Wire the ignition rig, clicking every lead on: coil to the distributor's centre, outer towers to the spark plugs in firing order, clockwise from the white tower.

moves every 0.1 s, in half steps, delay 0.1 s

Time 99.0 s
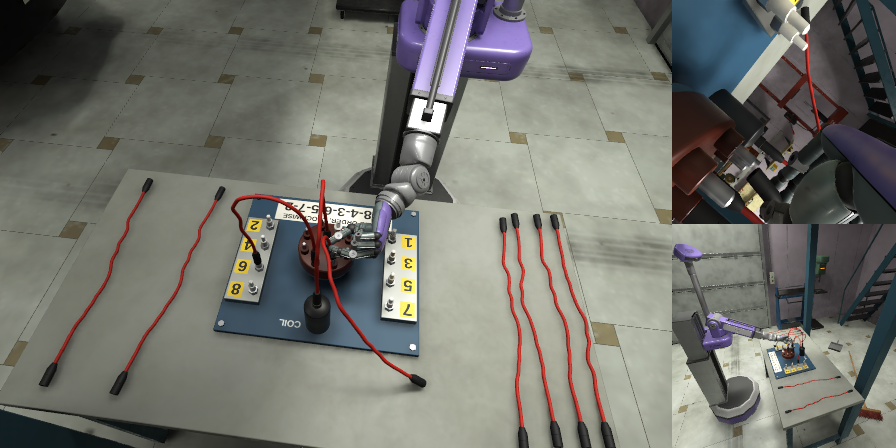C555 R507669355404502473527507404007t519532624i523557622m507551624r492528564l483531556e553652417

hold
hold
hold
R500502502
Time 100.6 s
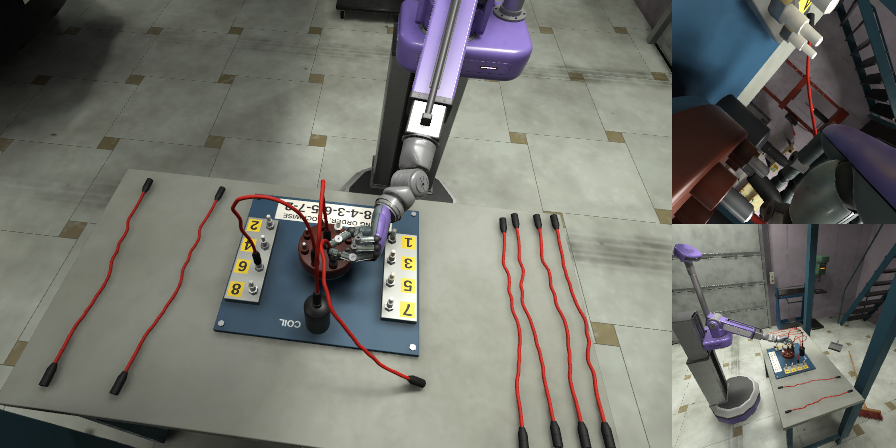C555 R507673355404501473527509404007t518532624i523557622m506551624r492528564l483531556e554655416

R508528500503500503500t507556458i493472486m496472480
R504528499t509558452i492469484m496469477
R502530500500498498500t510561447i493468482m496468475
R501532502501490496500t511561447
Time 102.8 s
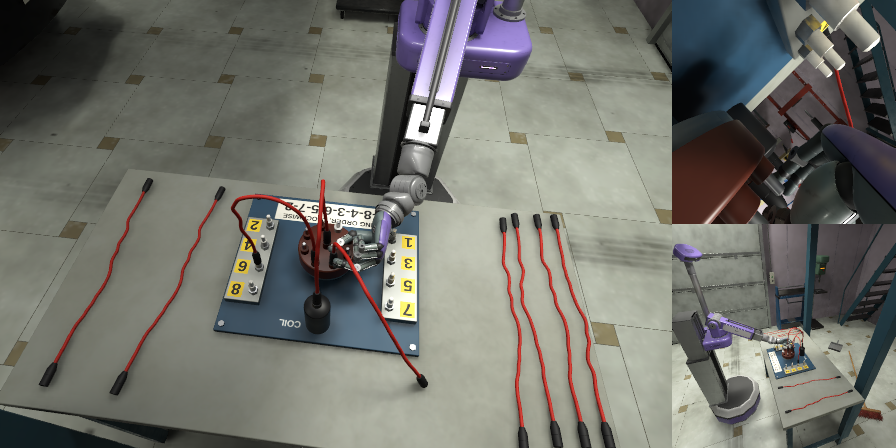C555 R508677354405496469530514406026t515527622i524567623m507568623r491530575l482531568e554659416

Ri499502500m499501499r500501503
Rr500501502
Rt500501500
R500498500t500502501i500499500m500499500
R512488503
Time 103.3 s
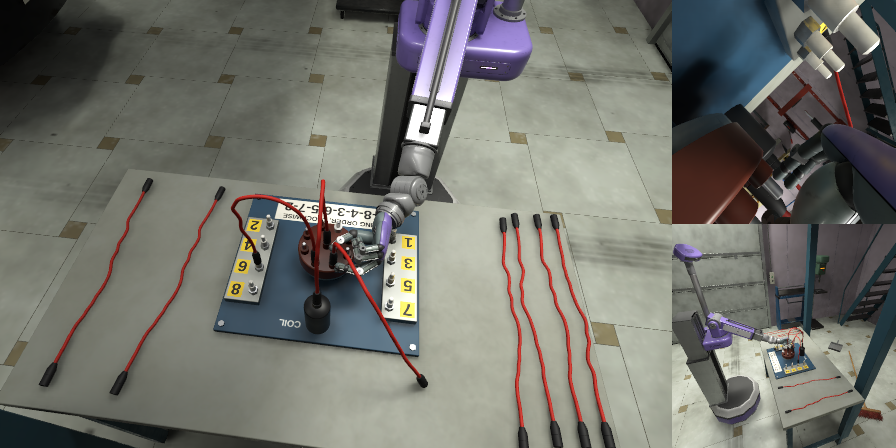C555 R509677354405496469530514406030t515525621i523569623m506569623r492531578l481532570e554659416

R527472509
R547464510499500498500
R569464505496502493500
R583486480490504483500
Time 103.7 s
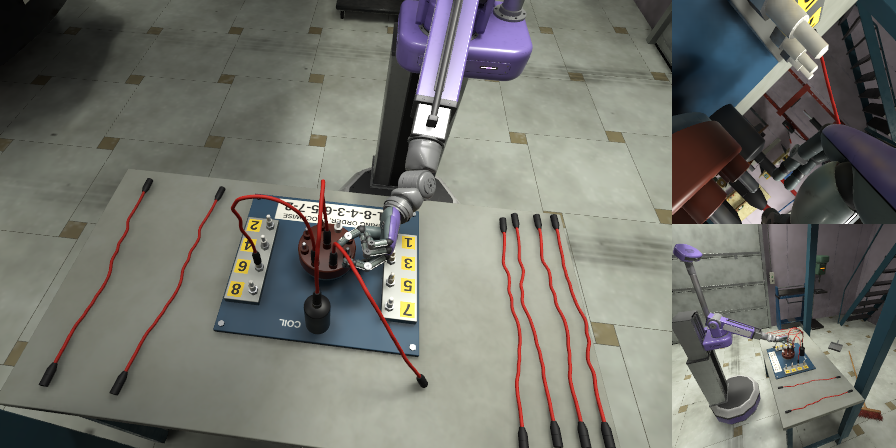C555 R516671355405497469530513405027t515526622i523569623m506569623r492531578l481532570e562653418

R587510449483508475500
R583526424481510468500
R577530412480512464500
R573530407481514462500
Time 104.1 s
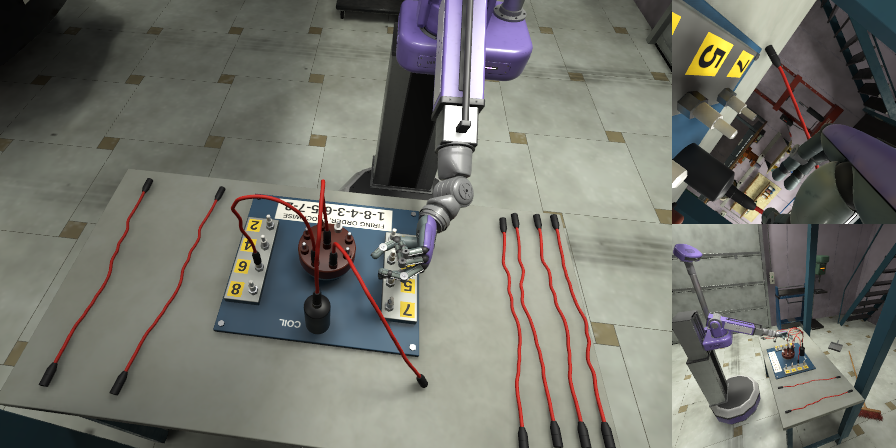C555 R534674344404513475525496403027t515527622i523569623m506568623r492531578l481532570e577655403

R572530402482514463500
R567528403484514463500
R561530404482514463500
R549528411486514466500
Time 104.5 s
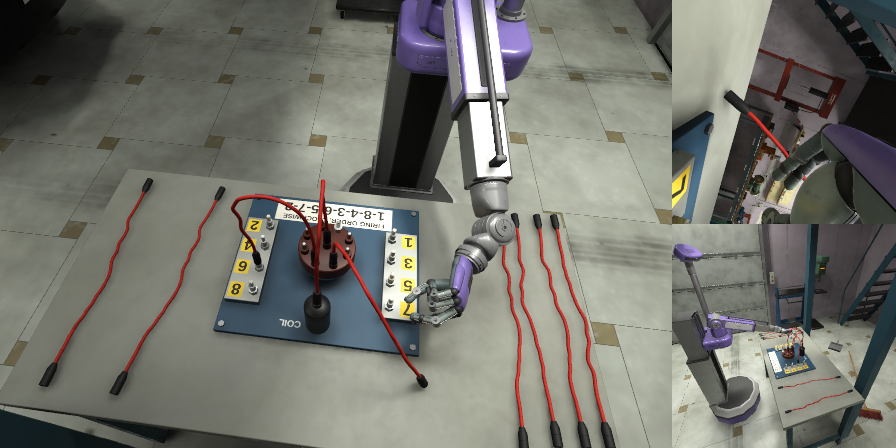C555 R550682323408536483510479403027t515527622i523569623m506568623r492531578l481532570e591657380

R535530418489514468500
R519526433490512475500
R509524449492508482500
R503514472495504488500
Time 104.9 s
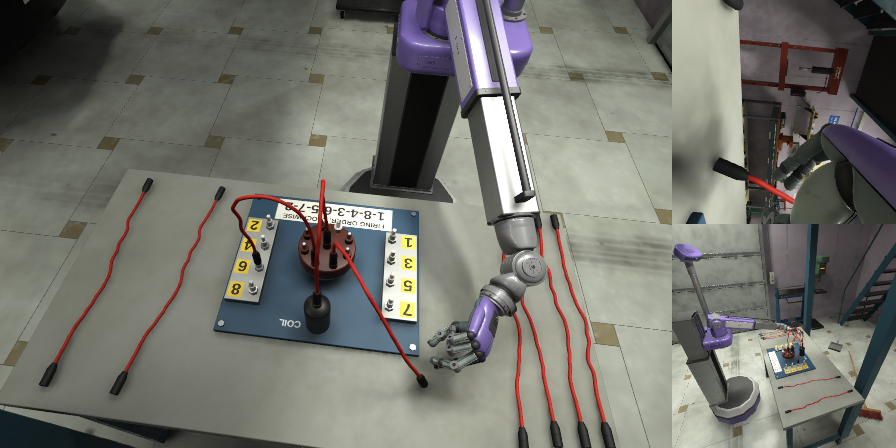C555 R557689308416552488496471404027t515527622i523569623m506568623r492531578l481532570e595659365

hold
R498498501
hold
hold
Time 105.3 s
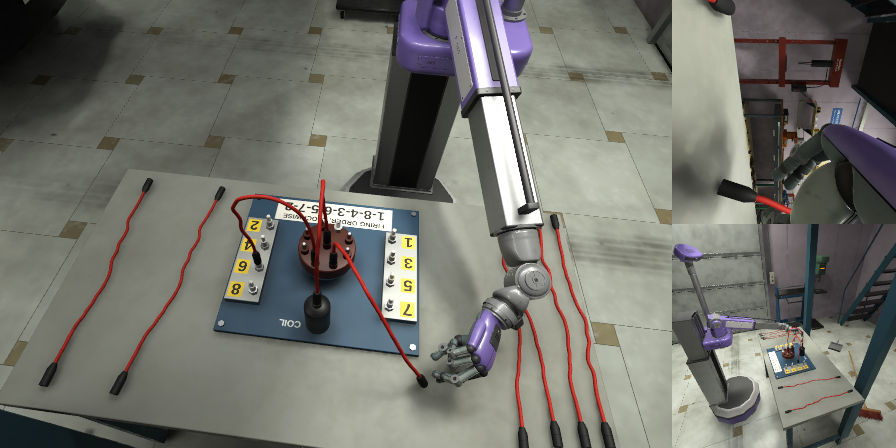C555 R557691304418556488493470405027t515527622i523569623m506568623r492531578l481532570e595660361

hold
R497510495516500504500
R495520486529498509500
R494526482534498513500
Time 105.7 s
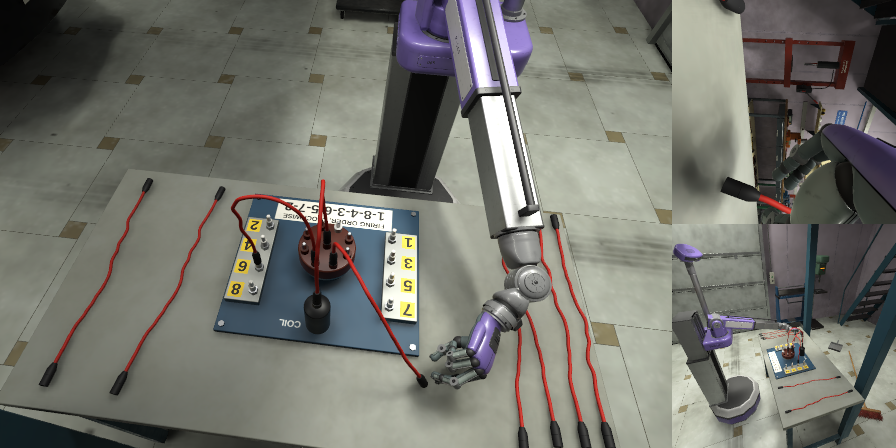C555 R557693303416554493494479402027t515527622i523569623m506568623r492531578l481532570e596660357

R491526485532498512500
R482526491520500509500
R471526499
R473518501
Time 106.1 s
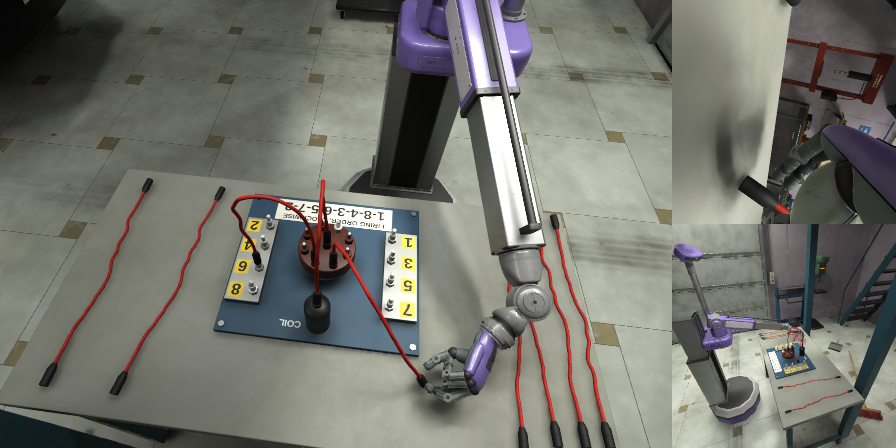C555 R553699300413549501495494400027t515527622i523569623m506568623r492531578l481532570e594664351

R479510503
R489504503
hold
hold
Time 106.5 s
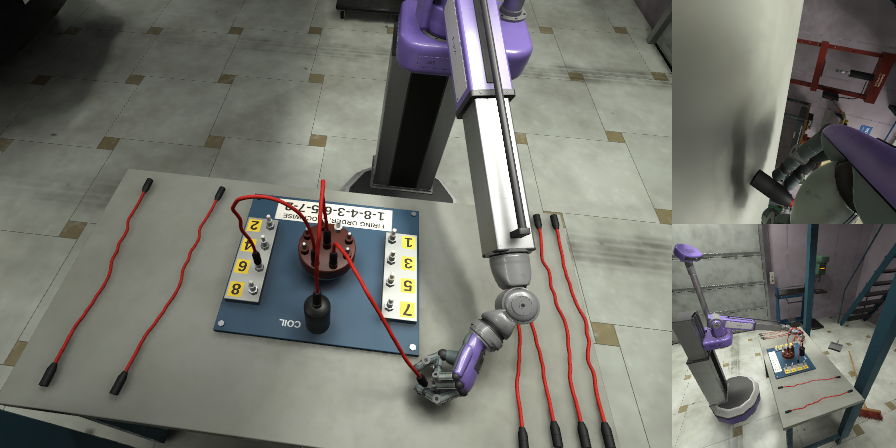C555 R551701301413549501495494400027t515527622i523569623m506568623r492531578l481532570e592666352

hold
Rt500503500i500495500m500497500
Rt500505500i500493499m500496500
Ri500493499m500496500
Rt500504500i500494499m500496500
Rt500504500i500497500m500496500
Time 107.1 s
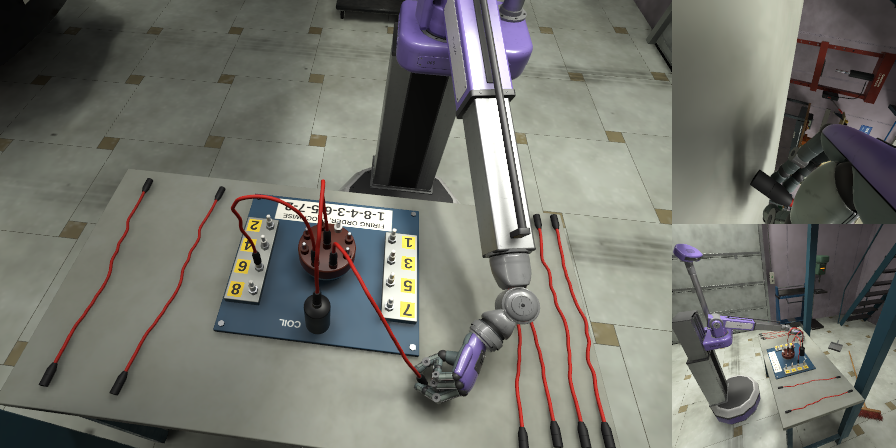C555 R551701301413549501495494400018t515531622i523562623m506565623r492531578l481532570e592666352

Rt500504500i500502500m500496500
Rt500499500i500503501m500496501
Rm500496500
Rm500495500
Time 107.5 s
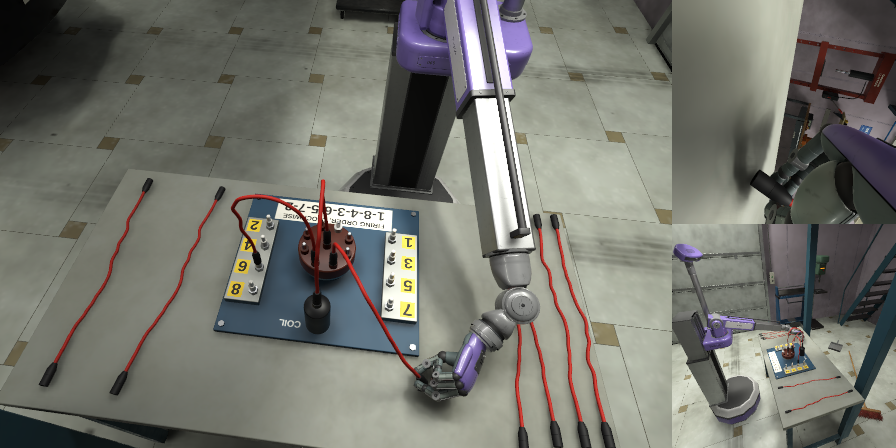C555 R551701301413549501495494400014t515532622i524563623m506560623r492531578l481532570e592666352

Rm500494500
Rm500494500
Rt501512497i499494499m500496498r500500499l501500499
Rt502520493i499490498m500494496r500499496l502500497
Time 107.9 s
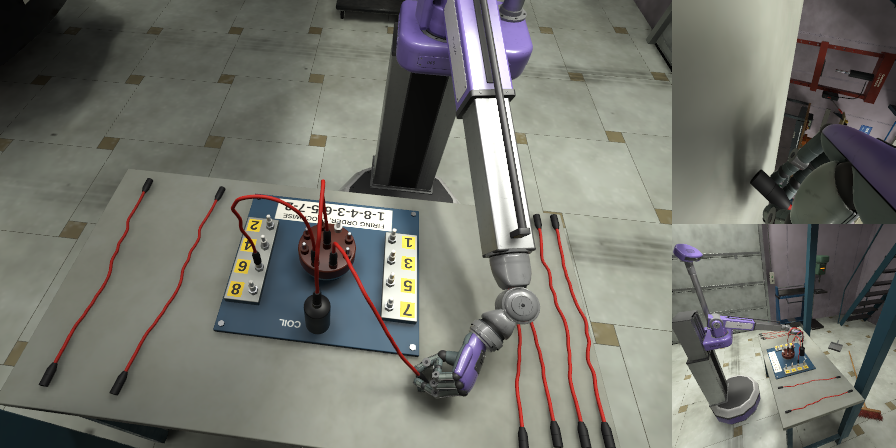C555 R551701301413549501495494400015t515530622i524564623m506556624r492531578l481532570e592666352

Rt502524491i498488497m499492494l502499496
Rm499489494r500499496l502499496
Rt502522491i498489497m499488494r500499496l502499496
Rt503522491r500499496l501500496
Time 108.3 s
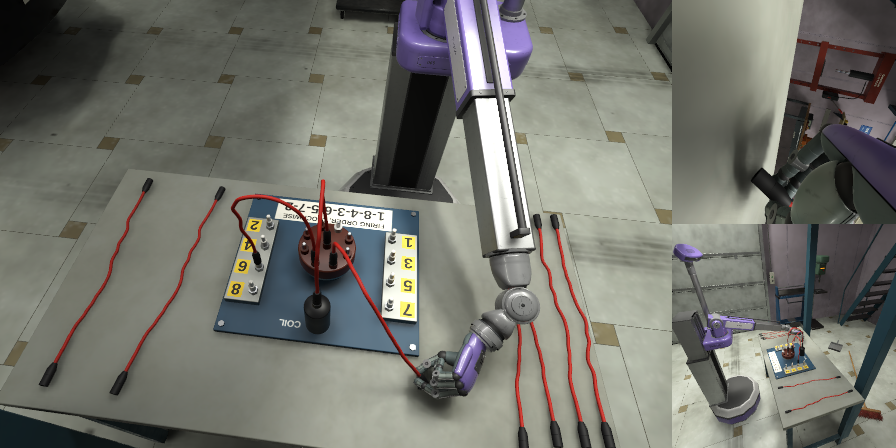C555 R551701301413549501495494400009t515534622i523560622m506556623r492530574l483531566e592666352

Rt503523490r500499496l501500496
Rt503524490i499490497m499488494r500499496l501500496
Rr500499496l501500496
Ri499489497r500499496
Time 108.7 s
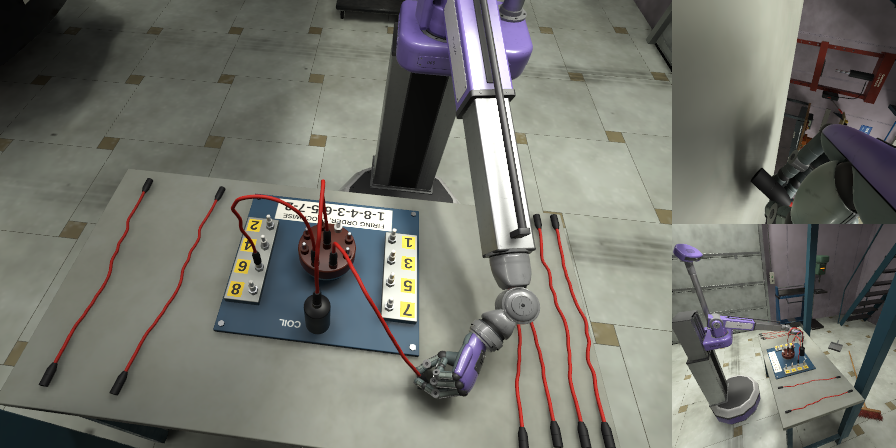C555 R551701301413549501495494400009t515534622i523560622m507556623r492529569l484530560e592666352

R498484501t503525489m498487494r500499496l500500498
R497464503i498488496m498487493r500500496l500501498
R493446519501500502500t504526488m499486493
R489440545502498507500t504528487i497486495
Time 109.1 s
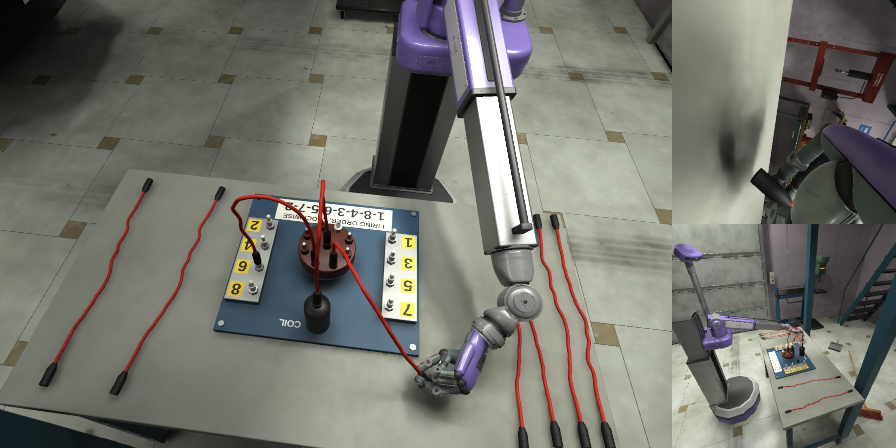C555 R550695302412548501496494400008t515534622i524560622m504555622r492528565l483531557e591660353

R488444573501496513500m501486493r500501498
R488458598502496517500t503528487
R489468613503498521500t502515492i499491497
R490470615503498521500m498494496
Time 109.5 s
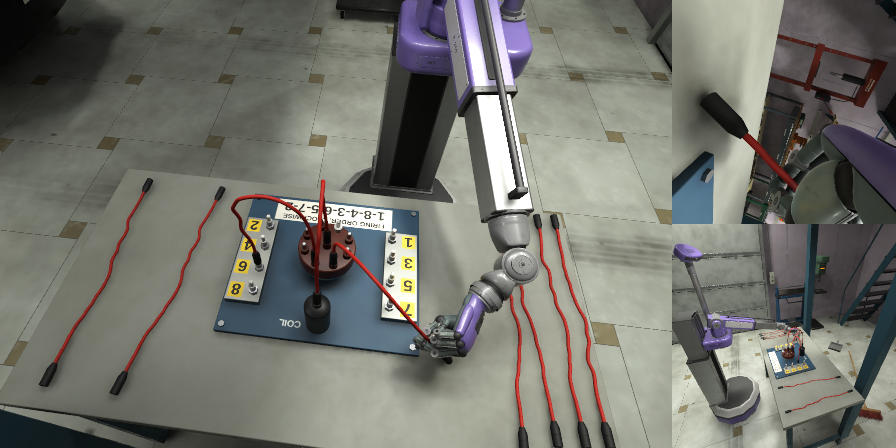C555 R548686317408540499499495400000t517546618i522555621m507548620r492529564l483531556e591656366

R490472615503498521500t498493504i501506501m499503503r499502514l499501515
R490474615502500523500t498496504i501504501m499501503
R489476611502502523500
R488480598503502519500t498500502i500502501m500497501l500501504
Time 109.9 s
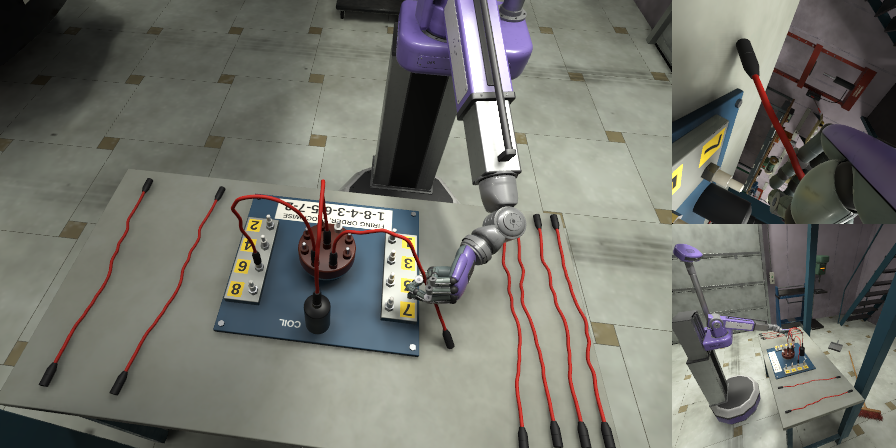C555 R546679344403523498501497400000t517543621i524559622m506549622r491531578l482532570e591655396

R492488558503502513500t498502501i500501500
R497498520i500499500m500498500
Rt498503500
R498500500t498504500i500499500
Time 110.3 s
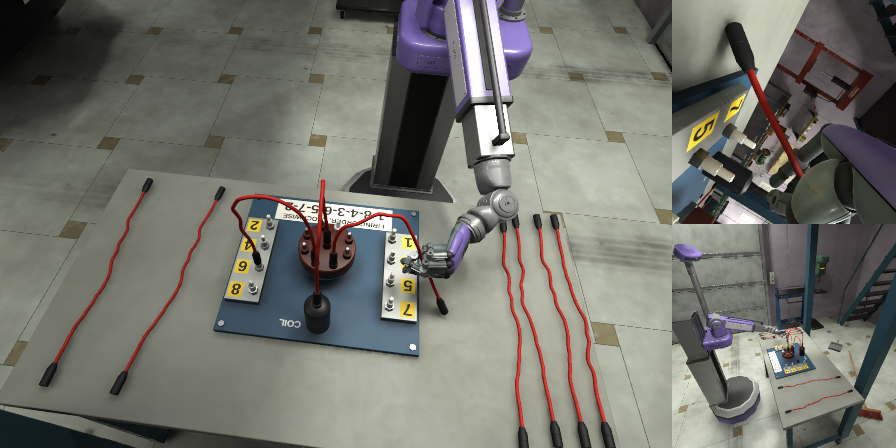C555 R545678352401517499501498400000t517544622i524559622m507549623r491531578l482532570e591655403

Ri500498500
R500498502i500495499
hold
Ri500495499
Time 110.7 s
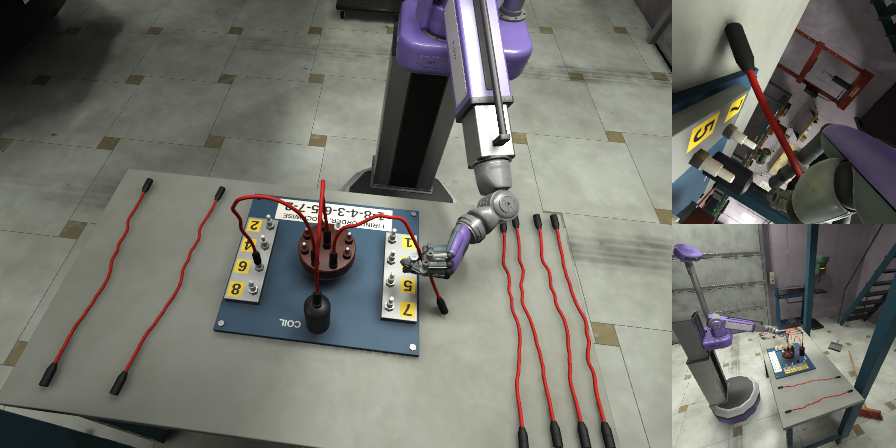C555 R545678352401517499500498400000t517545623i524557622m507549624r491531578l482532570e591655403

Ri500495498
Ri499494498
Ri499494498
Ri499495499
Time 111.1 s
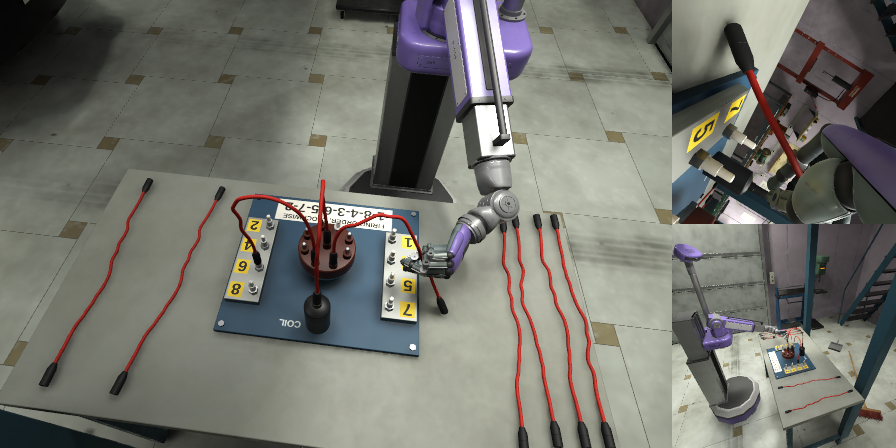C555 R545678352401517499500498400000t517545623i525554621m507549624r491531578l482532570e591655403

Ri499495498
Rt499510495i498495498m499494497r500500499
Rt500521490i496491497m498489495r500499496l501500497
Rt502529483i495486494m497484491l502499496
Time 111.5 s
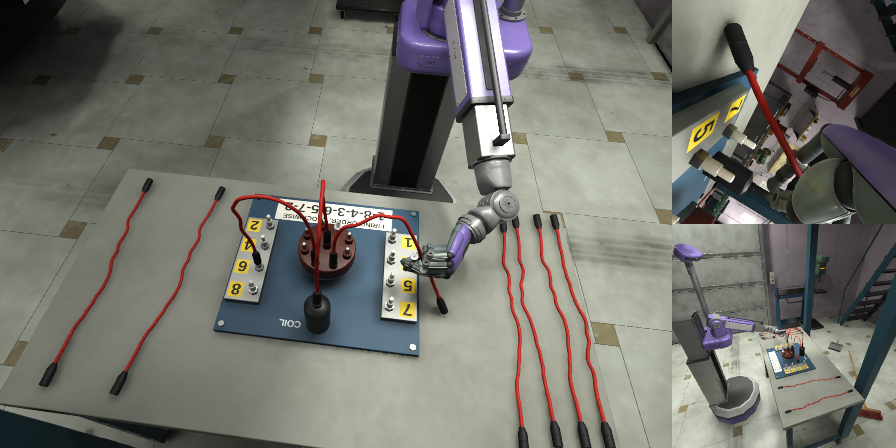C555 R545678352401517499500498400000t517546623i525554621m506548623r491531578l482532570e591655403

Rt502529483i495485494r500499496
Rm497487492r500499496l502499496
Rr500499496l501499496
Rr500499496l501499496
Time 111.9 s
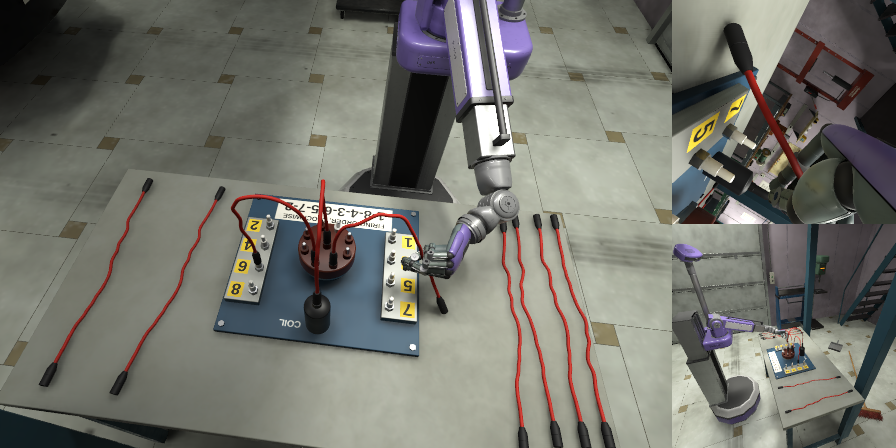C555 R545678352401517499500498400000t516547622i521554621m506545622r492530574l483531565e591655403

Ri499484493m498488492r500499496l501499496
Rr500499496l501500497
Rr500499496
Rr500499496l500501498
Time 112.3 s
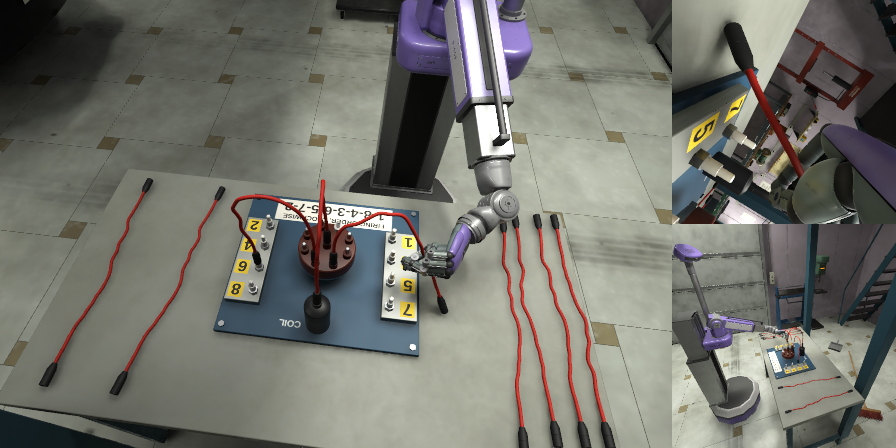C555 R545678352401517499500498400000t516547622i520555621m506545622r492528569l484530560e591655403

Rr500500496
Rl500501499
Rr500500497l500501499
Rr500500497
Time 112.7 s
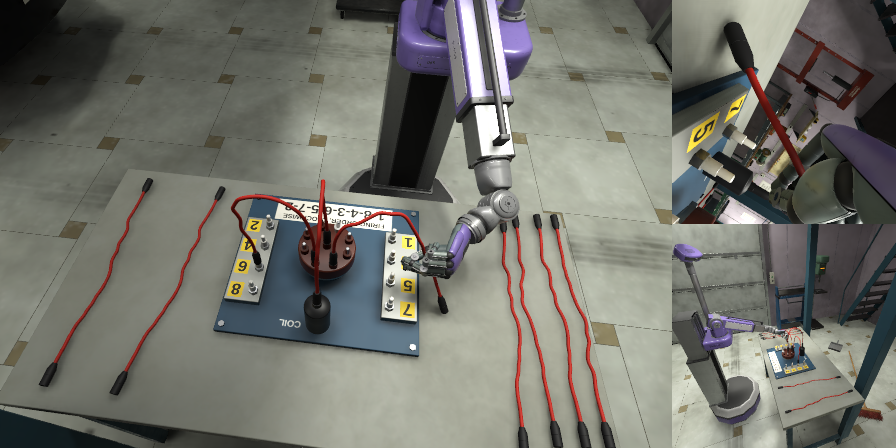C555 R545678352401517499500498400000t516547622i520555621m506545622r492528566l483531558e591655403

hold
Rr500501498
Rr500501498
hold
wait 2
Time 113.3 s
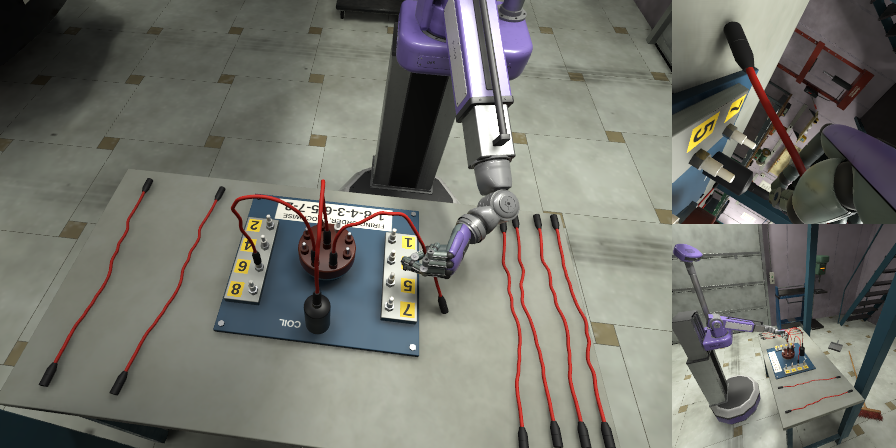C555 R545678352401517499500498400000t516547622i520555621m506545622r492529564l483531557e591655403

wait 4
Rt503527484i500484494m498489493
Rt501512492i502494498m500502498r499500503l501499504
Rt499485500i503514502m502525503r499501507l501499507
Rt499467500i501523502m502537502r499502513l499501509
Rt498466502i501521502m501529502l499501507
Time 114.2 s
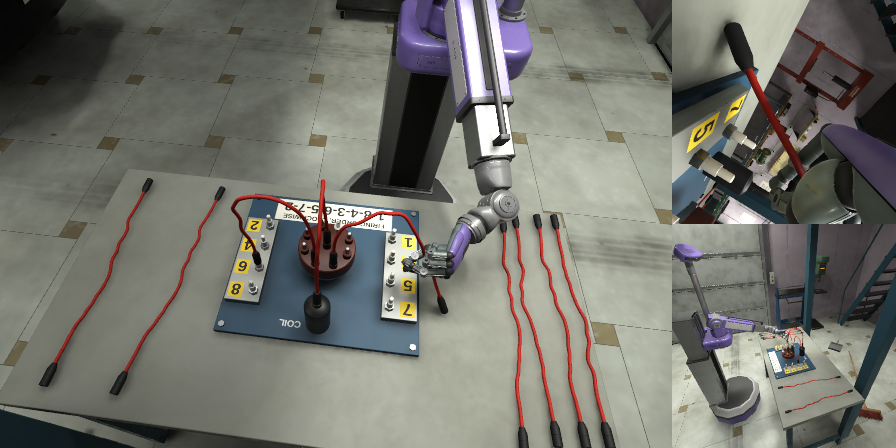C555 R545678352401517499500498400001t517543621i523560622m507557623r492529569l483530561e591655403

Rt499476500i500517500m499517499
Rl500501506
Rr500501501
Rt500499500
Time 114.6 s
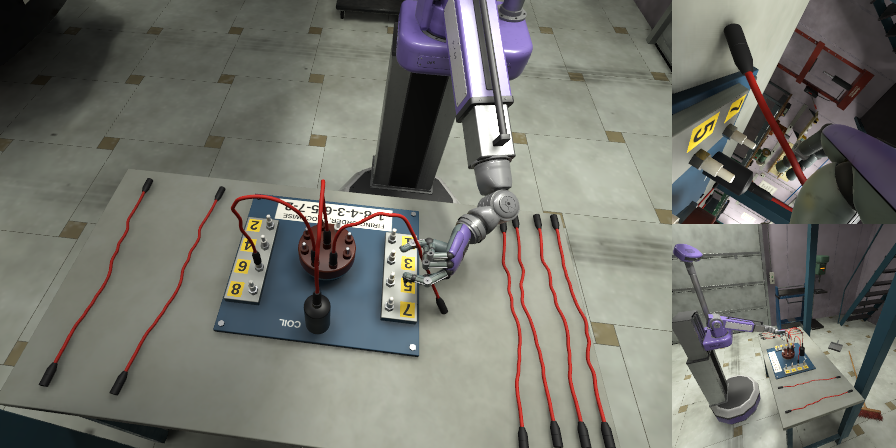C555 R545678352401517499500498400054t515513622i523582623m507582623r491531578l482532569e591655403

hold
hold
R506500501
R518500502
R539498501
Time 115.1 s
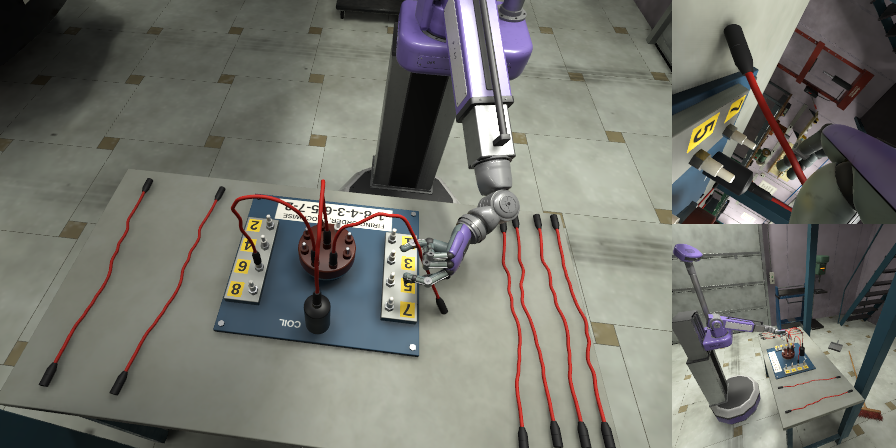C555 R546678352401517499500498400055t515513622i523582623m507582623r491532579l482532570e592655403

R557498502
R574498500
R586498501
R590498502
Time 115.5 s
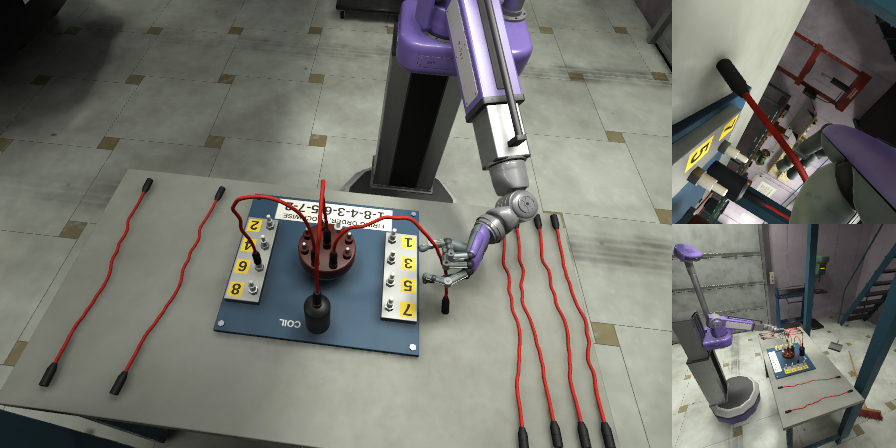C555 R557678352401517499500498400055t515513622i523582623m507582623r491532579l482532570e601656403

R582498502
R549498502
hold
hold
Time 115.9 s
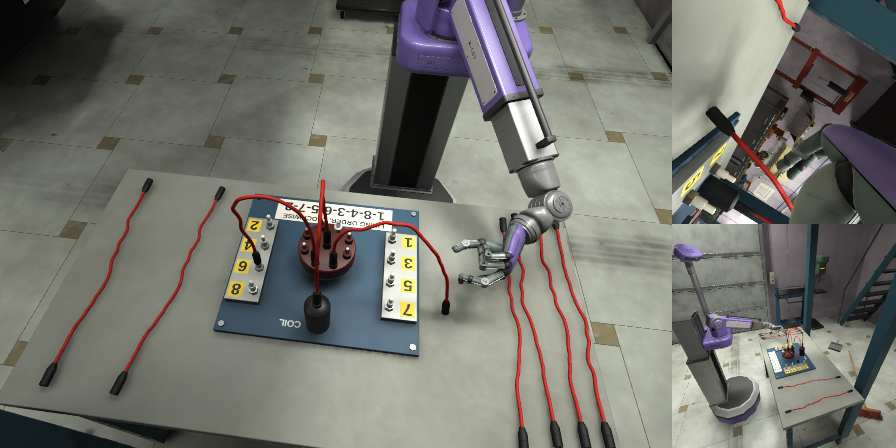C555 R573678352401517499500498400055t515513622i523582623m507582623r491532579l482532570e615656402

hold
hold
hold
hold
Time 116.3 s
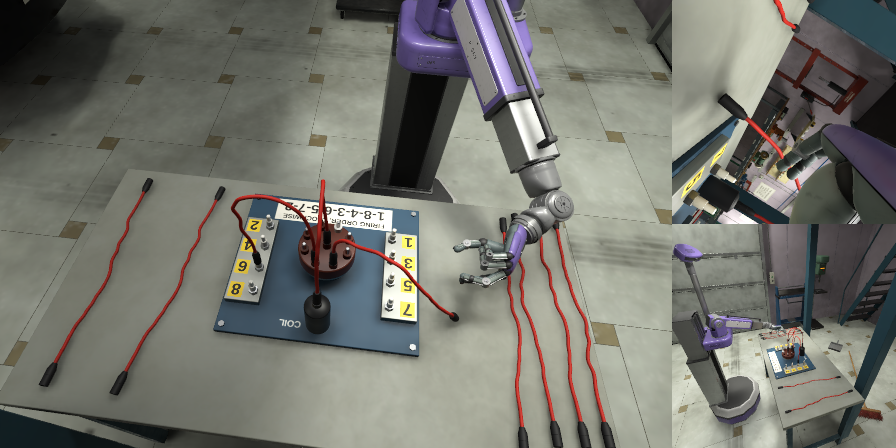C555 R573678352401517499500498400055t515513622i523582623m507582623r491532579l482532570e615656402

R496500499
hold
hold
hold
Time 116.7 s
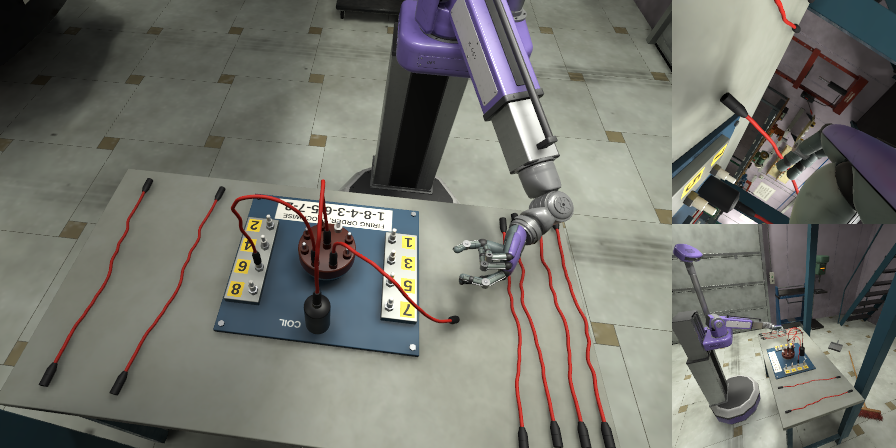C555 R573678352401517499500498400055t515513622i523582623m507582623r491532579l482532570e615656402

hold
hold
hold
hold
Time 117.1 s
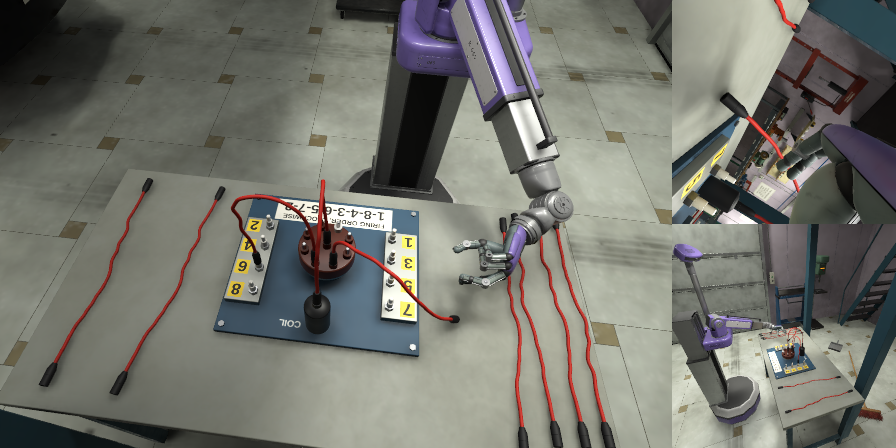C555 R573678352401517499500498400055t515513622i523582623m507582623r491532579l482532570e614656402

hold
B496494500
B487483500
B477472500
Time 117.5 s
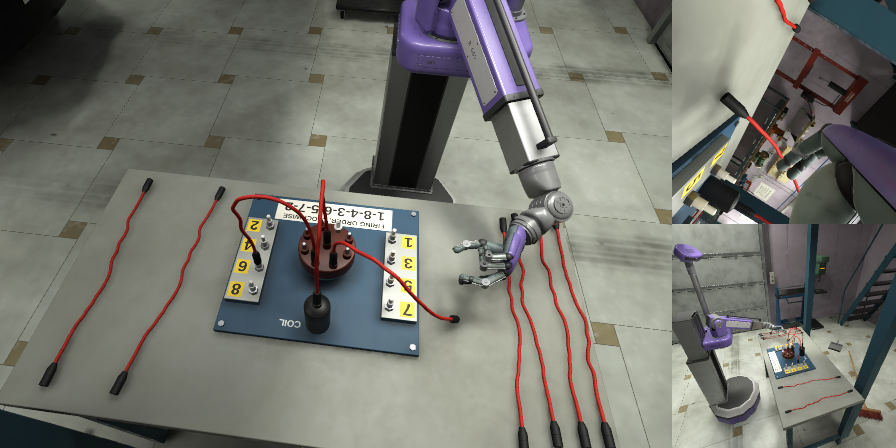C555 R573678352401517499500499400055t515513622i523582623m507582623r491532579l482532570e614656403

R494494507 B470464500
B469462500
B473466500
B480475500
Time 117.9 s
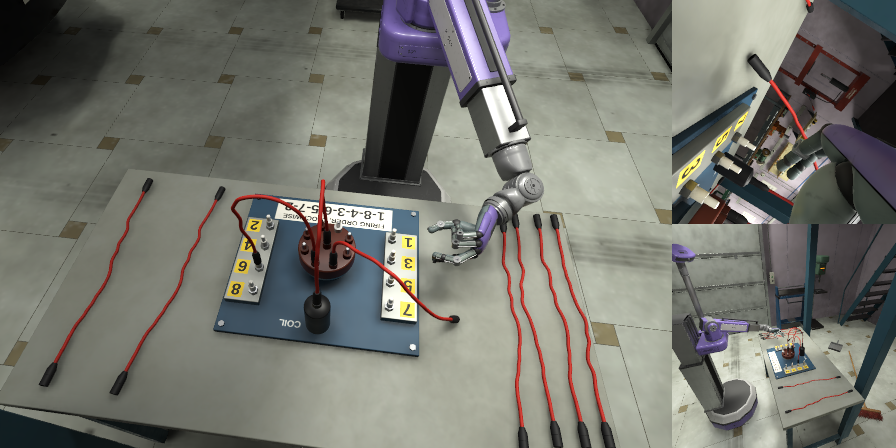C555 R559677366401517499500498400055t515513622i523582623m507582623r491532579l482532570e601656416

B491488500
hold
hold
hold
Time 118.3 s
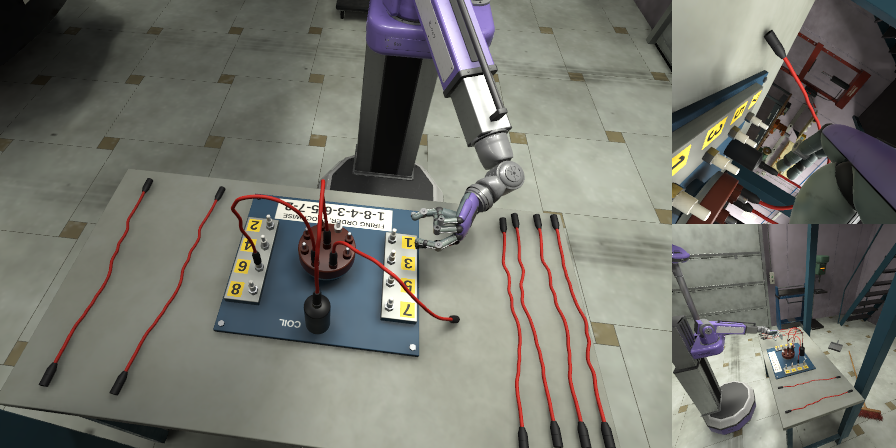C555 R553678372401517499500498400055t515513622i523582623m507582623r491532579l482532570e595656422

hold
R499504496498488493500t500501500i500502500m500498500
R501512486496476484500t500505500i500498500m500495500
R501518480494464476500t500508500i500495500m500491500
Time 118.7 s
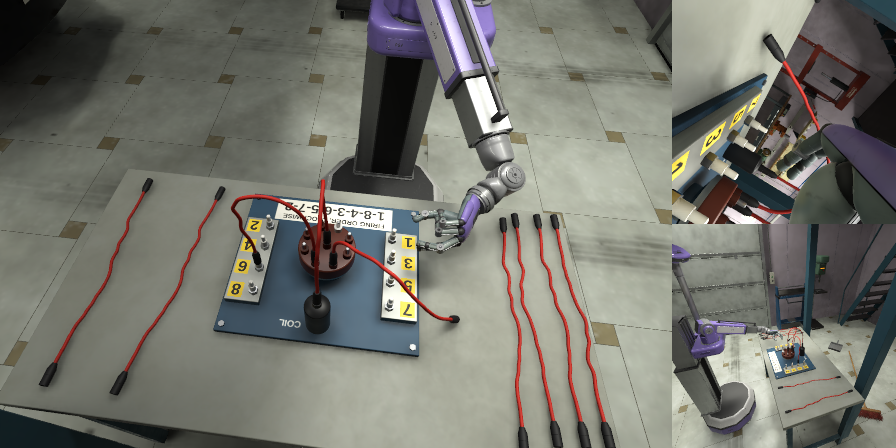C555 R554678371402518496503498400055t515513622i523583623m507582623r491532579l482532570e594656422

R503522472491454471500t500511500i500491500m500490500
R506522467490450467500i500491500m500494500
R509520463493448463500i500492500m500495500
R510516461497448464500t500503500i500494500
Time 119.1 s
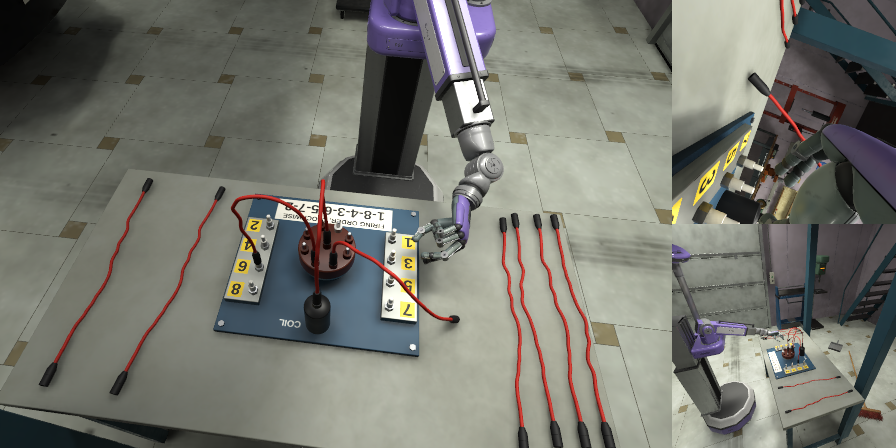C555 R555684364413536467532489406036t515523622i523575623m507572623r491532579l482532570e583654429

R512514462501450463500t500500499i500495499m500496499
R512514462509456465500t501510497i500492499m499493498r500499497l501500498
R510514461516462467500t500502500i500499500m500500499r500500499l500500501
R513506458520466468500t500508498i500496499m500497499r500499498l500500499
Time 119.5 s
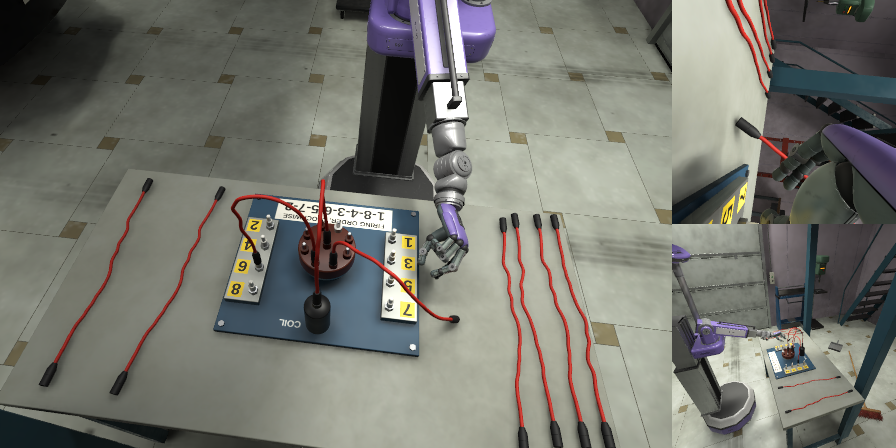C555 R560689353445558441560478423022t516529621i523566623m506566622r491531578l482532569e565652425

R518496451522466468500t499497501i500503500m500503501r500500501l500500502
R526488445528468470500m500502501
R527488443535472474500
R522492446539478477500r500500499
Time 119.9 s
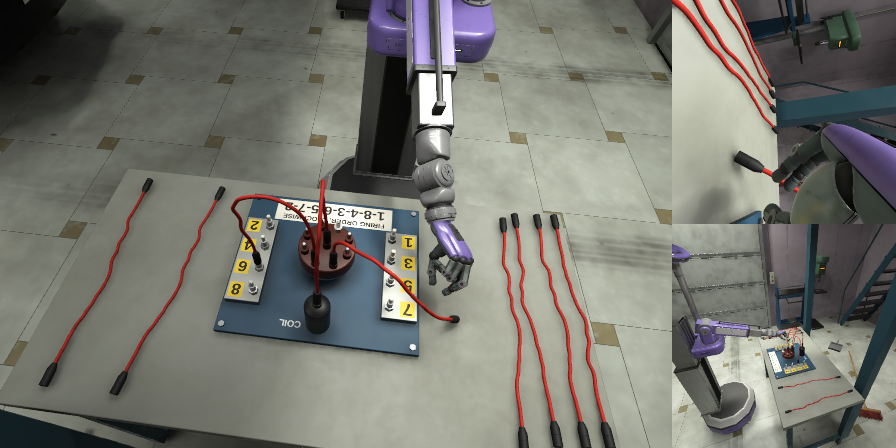C555 R566689343473579444572478434025t515528621i523568623m506568623r491531579l482532570e556645408

R516496450538484481500r500500499
R510496461530488487500l500501500
R507494471523492491500
R505494487512496495500
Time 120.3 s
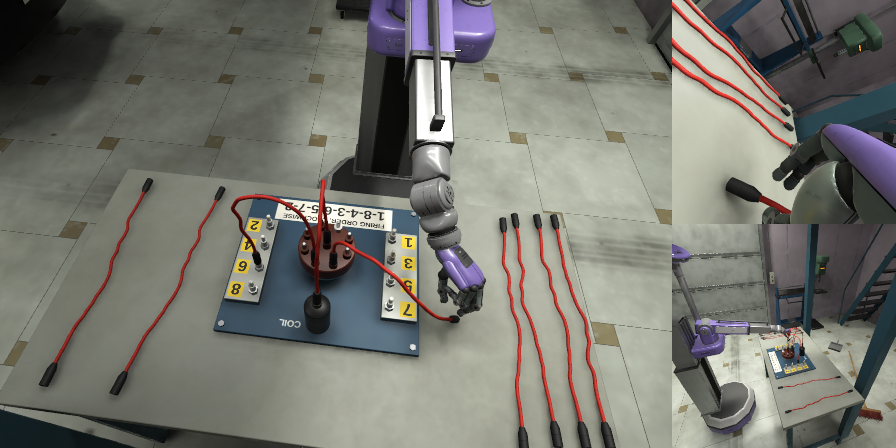C555 R569689335487592462576485437026t515527622i523568623m506568623r491532579l482532571e553640393

R501496496
R500498502500500500500
hold
hold
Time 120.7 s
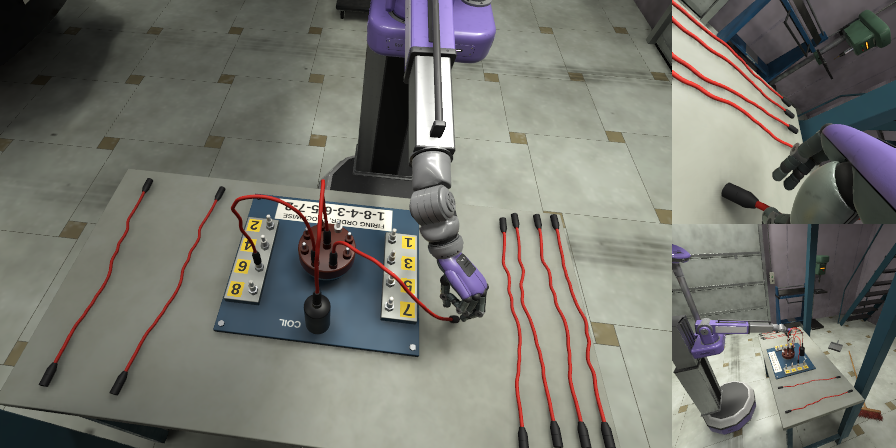C555 R570689333490594467577487438026t515527622i523568623m506568623r491532578l482532570e553639388

hold
hold
hold
R501496502
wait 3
R503506505488506507500
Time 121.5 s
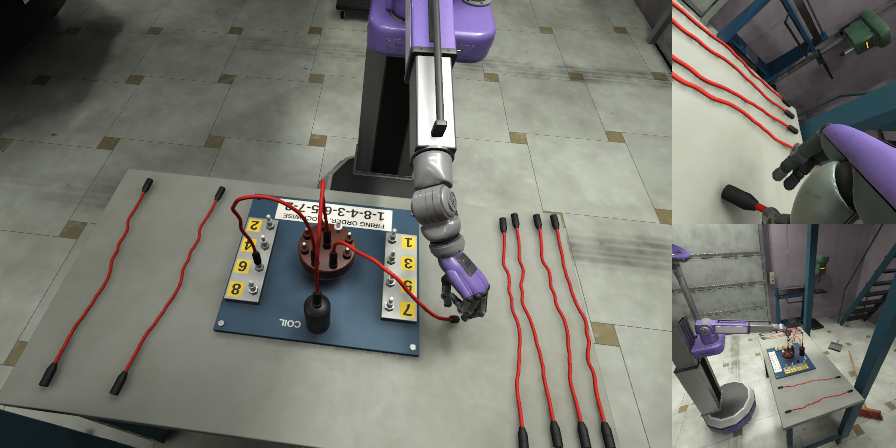C555 R571689333490594467577487438026t515527622i523568623m506568623r491532578l482532570e553639389

R508516510478512515500
R511518515472514520500
R509518515472514520500
R509516513472514520500
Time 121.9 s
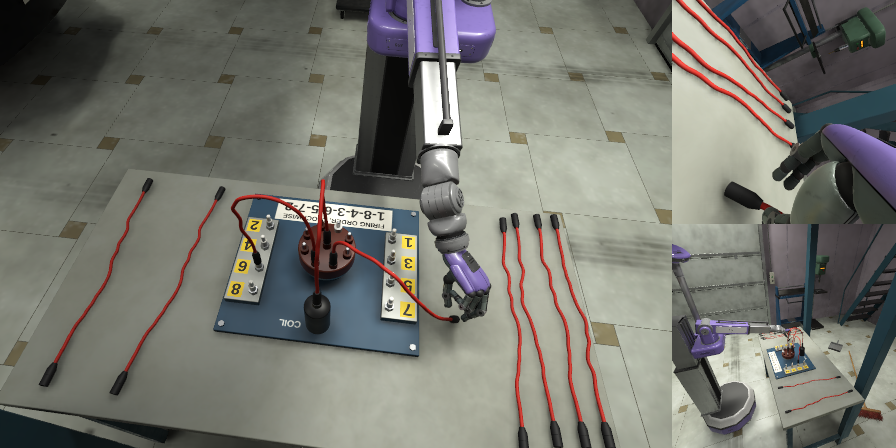C555 R572692334477586454574485434026t515527622i523568623m506568623r491532578l482532570e561645399

R508520510475512518500
R502526500483508512500
R495532488
R491528485
